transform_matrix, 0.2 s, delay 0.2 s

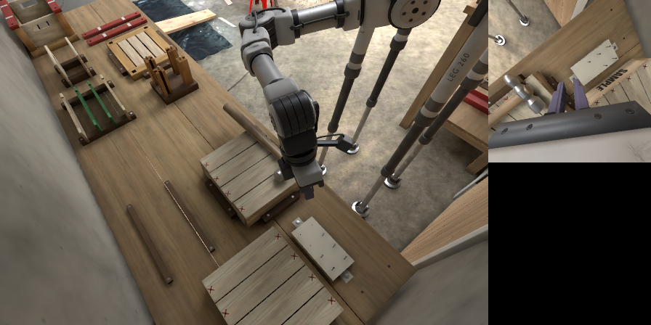R 682 162 123, -8 25 -97, 39 90 20, 16. Base. Camera 932 329 686, -27 -47 -84, -81 59 -7
matrix: -0.918 0.389 -0.078 0.682 0.360 0.899 0.248 0.162 0.167 0.199 -0.966 0.123; gripper: 0.016
base: 0.000 0.000 0.000

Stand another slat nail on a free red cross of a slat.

matrix: -0.987 0.156 0.028 0.690 0.158 0.982 0.099 0.221 -0.012 0.102 -0.995 0.113
